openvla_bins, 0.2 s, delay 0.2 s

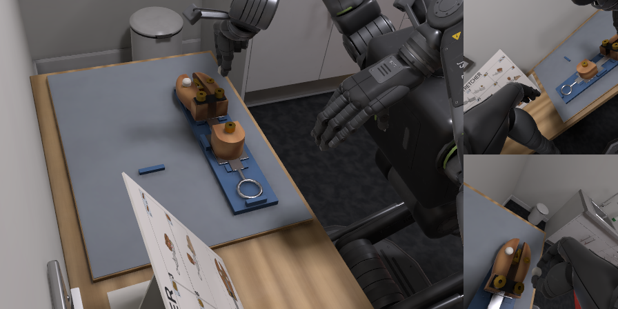R -18 -182 1030, -9 71 69, -22 -69 68, 6, tips 16 32 123, 16 62 124, 7 45 64, -10 43 57, -22 41 52. L 191 -42 796, -9 71 70, 95 -15 27, 96, tips 15 12 123, 21 -106 124, 4 -106 125, -13 -107 122, -28 -104 102. Camera 718, 9 -71 -70

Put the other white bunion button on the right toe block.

124 133 138 127 129 130 0 128 128 128 128 128 128 128 128 128 128 128 128 128 128 128 128 128 128 128 128 128 255 128 128 128 128 128 128 128 128 128 128 128 128 128 128 128
